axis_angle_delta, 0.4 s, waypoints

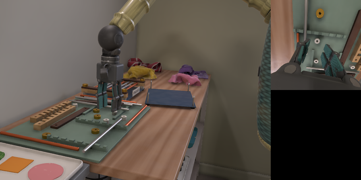R 662 87 76, 0 0 -100, 100 1 0, 46. Base. Camera 147 862 366, 46 -86 -24, -88 -48 5

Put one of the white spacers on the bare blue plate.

position: 0.0 0.0 -1.0; rotation: 0.06 0.07 1.00 0.6; gripper: 3.9
base: 0.0 0.0 0.0
